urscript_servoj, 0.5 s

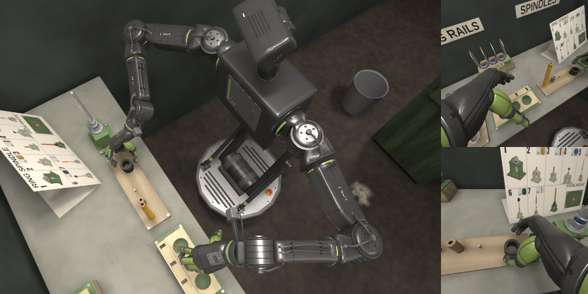R joints 67 57 -90 119 24 -57 119, 505 -170 881, 23 47 -85, 90 -44 0, 60, tips 15 9 125, 24 84 126, 6 84 125, -10 40 66, -21 39 59. L joints 86 77 -68 111 101 -63 32, 457 267 1090, -8 -43 -90, -98 18 0, 96, tips 15 12 123, 21 -106 124, 4 -106 125, -13 -107 122, -28 -104 102. Torso joints 415. Base. Camera 513 366 2005, -28 -30 -91, -80 60 5
servoj([1.1764, 1.0015, -1.5731, 2.0737, 0.4219, -0.9963, 2.0711]) # right
rq_move(95) # right
set_thumb([0.015, 0.009, 0.125]) # right
set_index([0.024, 0.084, 0.126]) # right
set_middle([0.006, 0.084, 0.125]) # right
set_ring([-0.010, 0.040, 0.066]) # right
set_little([-0.021, 0.039, 0.059]) # right
servoj([1.4993, 1.3475, -1.1948, 1.9357, 1.7550, -1.0970, 0.5592]) # left
rq_move(0) # left
set_thumb([0.015, 0.012, 0.123]) # left
set_index([0.021, -0.106, 0.124]) # left
set_middle([0.004, -0.106, 0.125]) # left
set_ring([-0.013, -0.107, 0.122]) # left
set_little([-0.028, -0.104, 0.102]) # left
set_torso([0.415])
set_base([0.000, 0.000, 0.0000])

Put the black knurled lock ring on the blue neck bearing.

servoj([1.1123, 0.9690, -1.5805, 2.0202, 0.3580, -0.9789, 2.0953]) # right
rq_move(96) # right
set_middle([0.006, 0.085, 0.125]) # right
set_little([-0.021, 0.040, 0.059]) # right
set_base([0.000, 0.000, 0.0001])
